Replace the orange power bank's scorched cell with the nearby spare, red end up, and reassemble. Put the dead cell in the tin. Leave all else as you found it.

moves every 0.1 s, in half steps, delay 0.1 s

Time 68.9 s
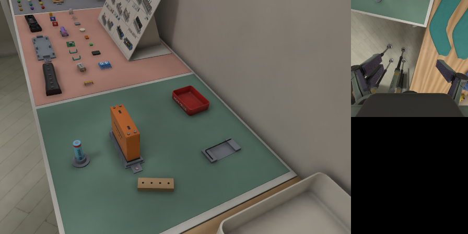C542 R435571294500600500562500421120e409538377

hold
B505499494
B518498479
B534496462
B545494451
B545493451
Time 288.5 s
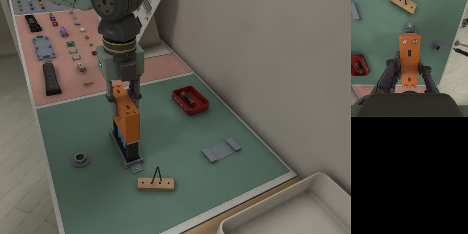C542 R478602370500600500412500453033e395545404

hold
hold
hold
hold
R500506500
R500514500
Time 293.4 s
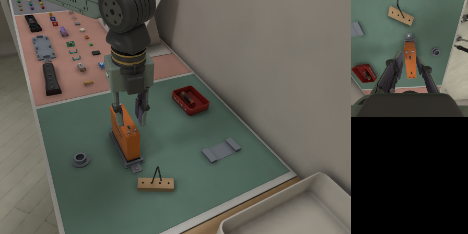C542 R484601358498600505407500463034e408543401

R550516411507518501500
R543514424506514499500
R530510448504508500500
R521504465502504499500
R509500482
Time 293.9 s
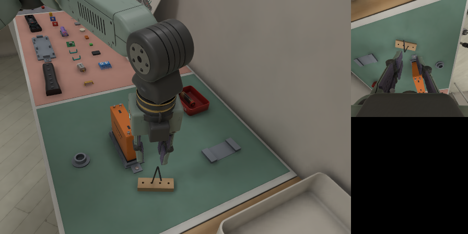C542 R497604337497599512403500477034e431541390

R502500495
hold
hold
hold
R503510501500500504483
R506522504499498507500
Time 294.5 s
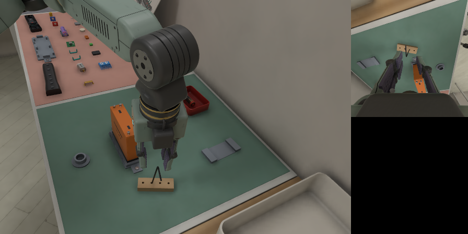C542 R498604335498599512402500478034e433541388

R509534505500496509500
R510540506501494511500
R506536504500494509500
R504530503501496506500
R502520504
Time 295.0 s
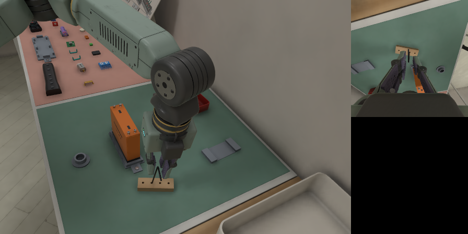C542 R500613336489599511404492474017e438545387

R499510503e502514504
R498504501e500512504
Re499506503
hold
R500500500498500501483
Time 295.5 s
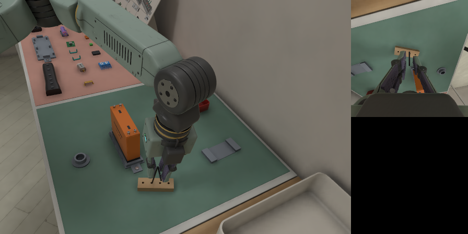C542 R500616336488599512404491473017e439548387

hold
R500500500500500500500
hold
hold
hold
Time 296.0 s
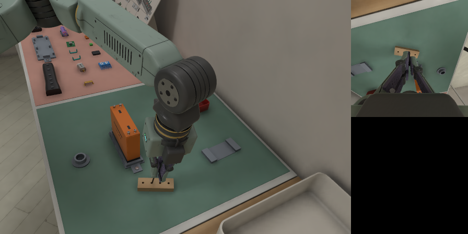C542 R500616336487599511404491473002e439548387

hold
hold
hold
hold
R502488499
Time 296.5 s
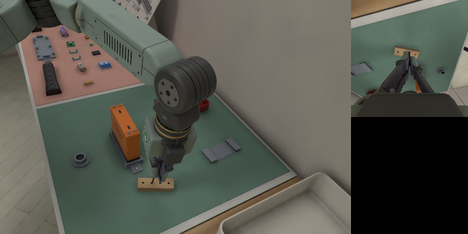C542 R500616336487599511404491473002e439548387

R504472498
R502456499
R498442505499502498500
R486426527496504497500
R473412546496504495500
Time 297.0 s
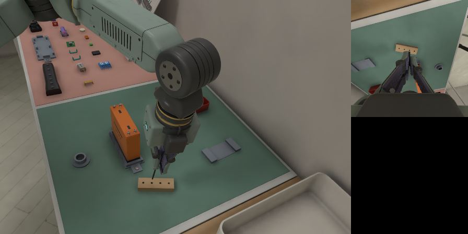C542 R501607337488599511404491474002e437544387

R462412565496504495500
R456416575496504495500
R451426583494504496500
R448432590494506496500e411496536
R443444594494506496500e410508534
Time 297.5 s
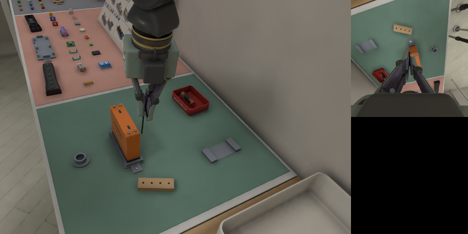C542 R490584354494600507402495478002e417536395

R444460591494506496500
R451482583496506495500
R458504569496506495500
R471530550496504497500
R483546530497502499500
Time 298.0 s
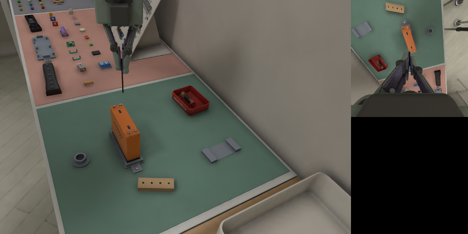C542 R476576377499600501401499484002e394540403

R493546512
R499534503
R500516500
hold
R500500500
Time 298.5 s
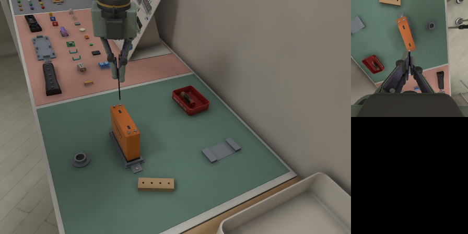C542 R474585381500600500401500485002e390545405

hold
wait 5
R502504499
R502510499498500501500
R502514499
R500514500
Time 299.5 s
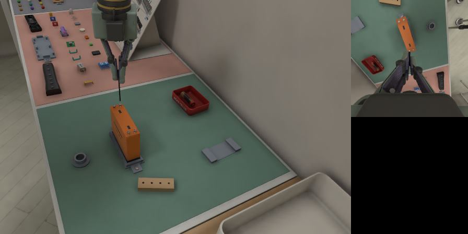C542 R474586380499600500401499485002e390546405

R500512500
R500512500
hold
hold
hold
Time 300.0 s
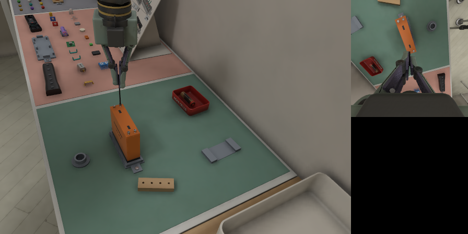C542 R474589380499600499401499485002e390547406

hold
R500502500500512500500
R498502501500530500500e497496499
R496502500500562500500e496496500
R494502501500592500500e496504502
R494502501500606500500e496500500
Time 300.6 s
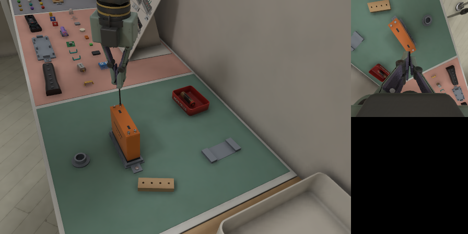C542 R474589380499600500402499518002e390547406

R495502503500610500500e496500500
R495502504500610500500e493494499
R495502504500614500500
R498502505500612500500e496500500
R498502505500612500500e497500499
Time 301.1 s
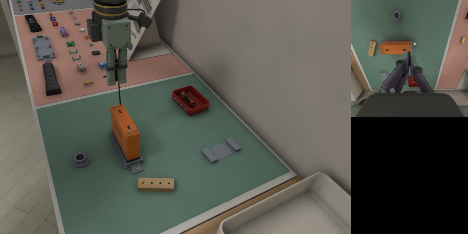C542 R472589381499600501464499593002e388548406

R501502506500612500500e494490496
R501502506500612500500
R503502505500610500500e498502501
R503502505500610500500e498500501
R504502505500608500500e501506502
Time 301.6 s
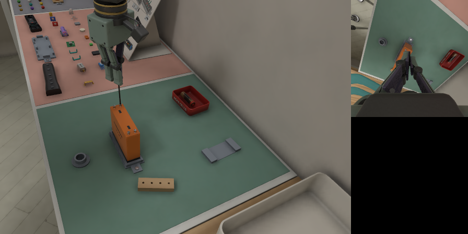C542 R472589383500600501562499578002e387547406

R506502504500612500500e500500500
R507502501500612500500
R507502501500612500500e502498499
R507502501500610500500e503502501
R506502499500610500500e503502501
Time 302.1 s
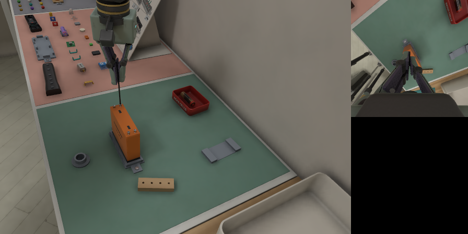C542 R474589384501600501599499487002e388548406

R507502497500612500500e504500500
R506502495500612500500e507506501
R505502496500610500500e504496498
R504502494498612501500
R502502495500612500500
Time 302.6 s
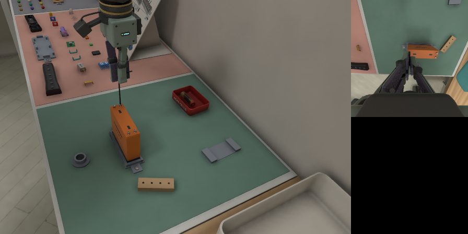C542 R475589383501600500540499409002e389548406

R501502493500604500500
R500502496500566500500
hold
hold
hold
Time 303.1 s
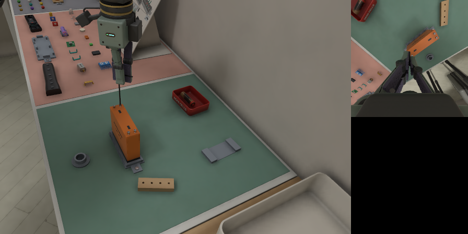C542 R476589382501600499481499402002e392553407

R500496500500486500500e496488497
R501488502500466500500
R499484503500432500500
R497486504500400500500
R498488505502386499500
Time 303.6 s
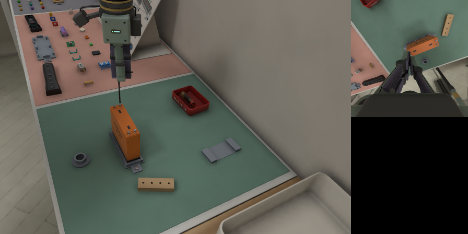C542 R475587382501600500517499402002e391549406

R498490505500384500500e483450484
R495494504500384500500
R495498504500384500500
R495500503500382500500e490484494
R494500501500382500500e493506503
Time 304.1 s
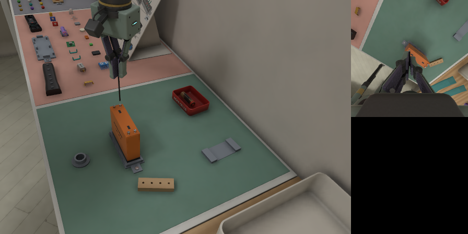C542 R474585383500600501595500470002e387537402

R494500501500384500500e496504502
R495500498500384500500e496500500
R494500496500382500500e495494498
R496500495500386500500e498502501
R496500495500384500500e500500500
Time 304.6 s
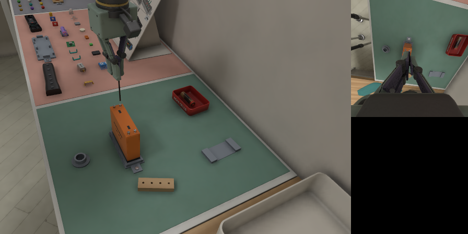C542 R473585383499600501572500570002e386537402

R497500495500382500500e501504502
R499498494500384500500e499494498
R501500493500384500500e502498499
R502500495500384500500e502500499
R502500495500384500500e502500499
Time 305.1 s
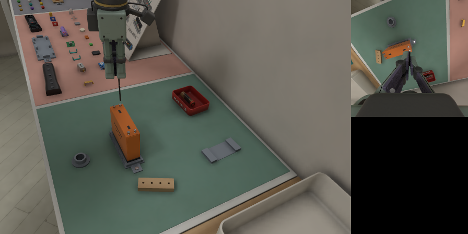C542 R473585381499600500472500596002e386537402

R503500496500382500500e503502501
R505500496500382500500e502498499
R505500497500382500500e505504502
R506500499500384500500e507512505
R506500499500386500500e503502501
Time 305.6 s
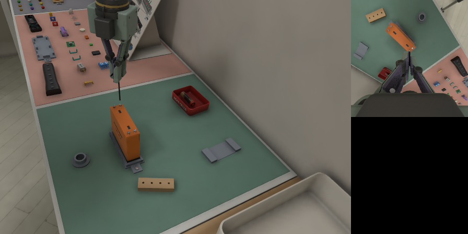C542 R474585380500600499402500519002e387537402

R506500499500392500500e501494497
R504500500500430500500
R501500502500472500500
hold
hold
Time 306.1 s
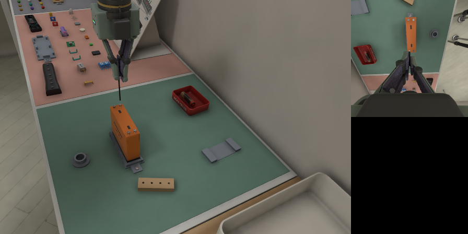C542 R475585381500600499410500457002e387536402

hold
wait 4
R501504497
R501506497503500501500
R502506499
R500506500
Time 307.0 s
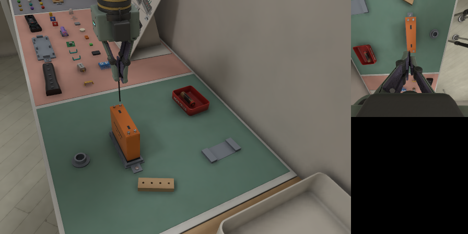C542 R475586380500600500410500457002e388536402

R500508500
R502508499501500502500
R502506499
R500506500
R500508500
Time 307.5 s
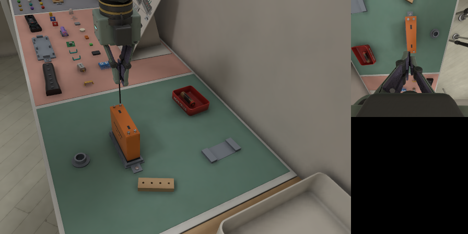C542 R475588380499600501409499457002e388536402

R500510500
hold
hold
R500502500500512500500e501514506
R497502499500530500500
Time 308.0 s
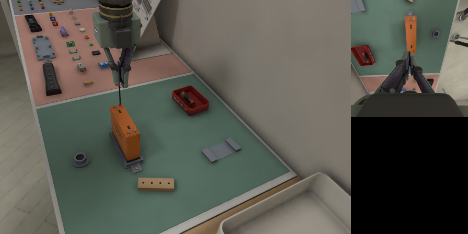C542 R475589380499600501409499458002e388537402

R496502497500564500500
R495502498500596500500
R493502499500614500500
R492502502500616500500
R493502503500616500500e492516506
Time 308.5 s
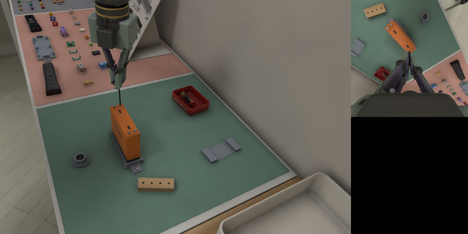C542 R473589380500600502405499532002e389545405

R494502505498618501500e493512503
R495502507500618500500e489502501
R496502506500614500500e492506502
R497502508500616500500e491498500
R500502509500616500500e496506502
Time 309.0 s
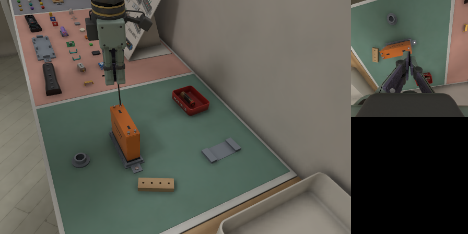C542 R472589381501600501484499599002e387548406

R502502508500616500500e497498499
R503502507500618500500e503504501
R505502506500616500500e502496499
R507502505500614500500e507504501
R508502503500616500500e506500499
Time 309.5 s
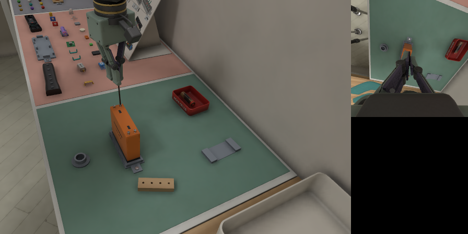C542 R473589384501600500580499560002e386548406

R510502502500616500500e509502500
R509502500500618500500e508494498
R508502498500616500500e509500500
R509502496500616500500e511500499
R508502494500618500500e511500499
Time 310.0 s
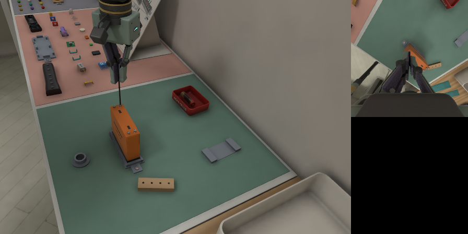C542 R475589384500600499591500458002e389547406

R505502493500614500500e510508502
R505502493497618499500e506500499
R503502492498616501500e507504501
R500502491500608500500
R499502494500568500500
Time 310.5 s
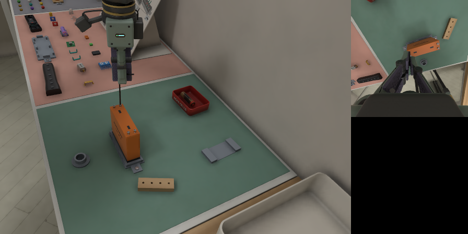C542 R476589382499600500507500400002e391548406

R499502498498526501500
R500502500
hold
R500500500500496500500
R500494500500486500500
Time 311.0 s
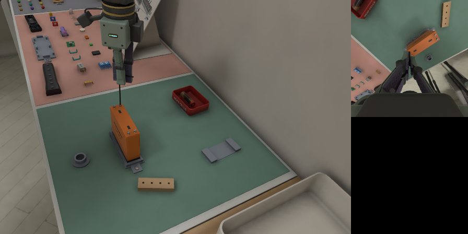C542 R476589382499600500486500401002e393550406

R501488502500468500500
R497486504501432497500
R495488504500400496500
R495488504501386497500e477452484
R496490506500384500500e484448481
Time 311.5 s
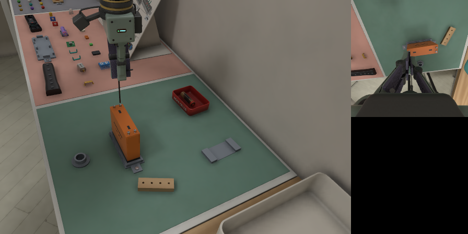C542 R475586382501600500542500409002e390545405

R495494504500384500500e485456483
R495498503500384500500e490484494
R495500503500384500500e496500500
R495500503500382500500e496504502
R494500501500382500500e496498500
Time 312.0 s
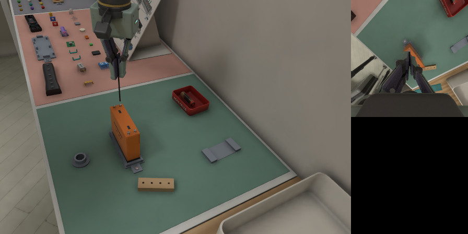C542 R474585383500600501600500495002e387537402

R495500498500382500500e495496498
R494500496500382500500e498504501
R496500495500384500500e497498499
R497500495500384500500e499504503
R497500495500386500500e499494498
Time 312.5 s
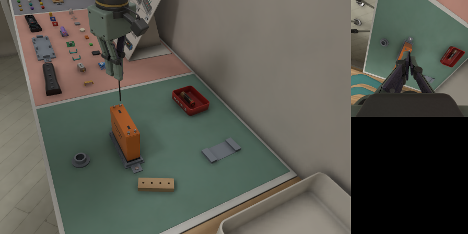C542 R473585383499600501551500586002e386537402

R499500494500384500500e500500500
R499500494500384500500e497498499
R502500495500382500500e500500500
R502500495500384500500e504506503
R505500496500384500500e503500501
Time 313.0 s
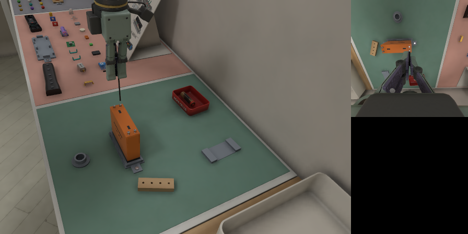C542 R473585381499600500447500585002e386537402

R505500496500384500500e504502500
R505498497500384500500e504498498
R506500499500382500500e507504501
R507500501500384500500e505502502
R507500501500390500500e503502501
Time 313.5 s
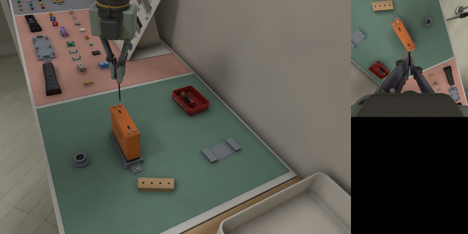C542 R474585380500600499400500493002e387537402

R503500501500432500500
R500500500500476500500
hold
hold
hold
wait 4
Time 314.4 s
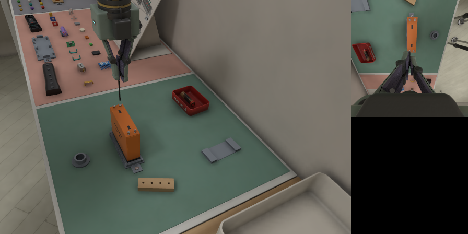C542 R475585381500600499412500453002e387537402

R501506497
R501512497503500501500
R501514497
R500514500
R500512500
R500510500
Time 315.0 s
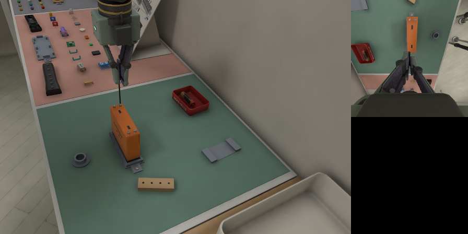C542 R475588380500600500412500453002e388537402

R500506500
hold
hold
R500502500500512500500
R498502501500530500500
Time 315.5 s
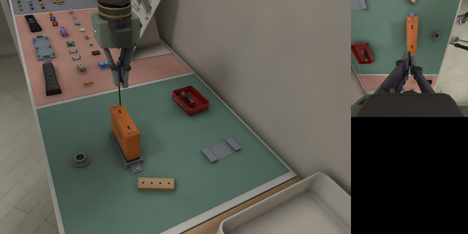C542 R475589380500600500411500454002e388538402

R497502499500564500500e504532513
R495502498500598500500
R493502499500614500500
R492502502500620500500
R493502503500618500500e495516504
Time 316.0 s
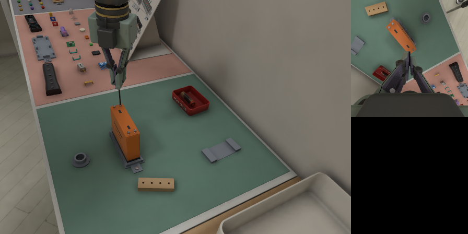C542 R473589380500600501404500530002e389545405

R494502505498616501500e491500500
R496502506500618500500e491498500
R496502506500616500500e496504502
R499502507500616500500e496498500
R502502508500620500500e498502501
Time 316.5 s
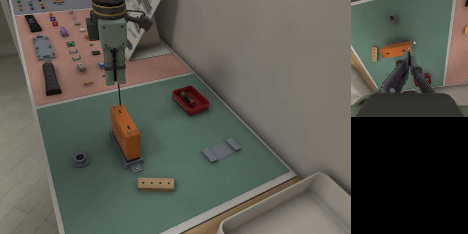C542 R472589382500600500481500598002e387548406

R502502508500618500500e499498498
R503502507500616500500e500502500
R505502506500616500500e502498499
R506502504500616500500e508508503
R508502503500618500500e506498499
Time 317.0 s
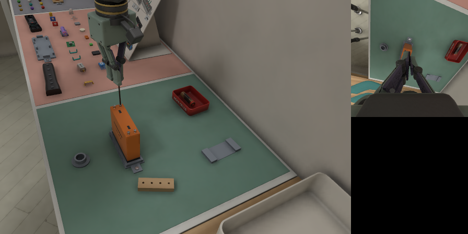C542 R473589384500600500578500562002e387547406

R510502502500618500500
R509502500500616500500e506500499
R508502498499616498500e506498499
R507502497499616498500e504494498
R508502494500618500500e508496498
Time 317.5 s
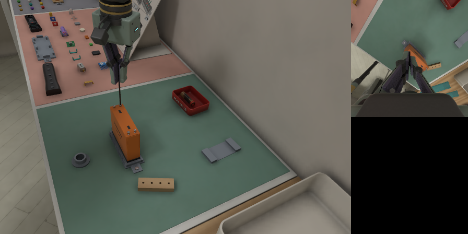C542 R475589384500600500591500460002e389548406

R505502493500618500500e508498498
R504502494500618500500e504500500
R503502492500620500500
R501502493500608500500
R500502496498570501500
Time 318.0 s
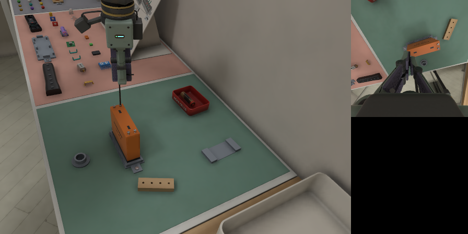C542 R476589382500600501507501400002e391548406

hold
R499502498500504500500
hold
hold
R501496502498484501500
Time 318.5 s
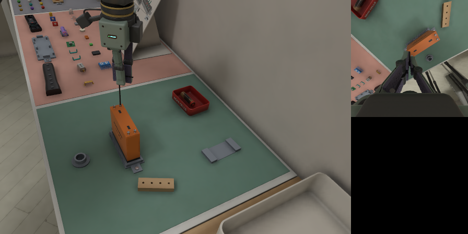C542 R476589382500600501485501401002e392551407

R501488502497466499500
R497486504499432498500e485468492
R496486506501400497500
R496488506501388497500
R496490506500386500500
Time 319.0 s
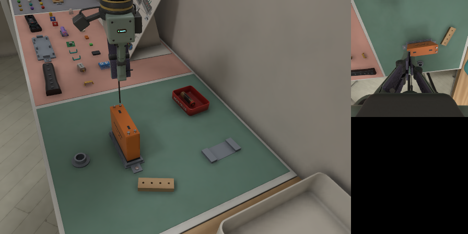C542 R475586382501600500542500409002e390545405

R495494504500382500500
R495496503500384500500e492482493
R494500501500384500500e491490495
R495500503500382500500e496500500
R494500501500382500500e492492497
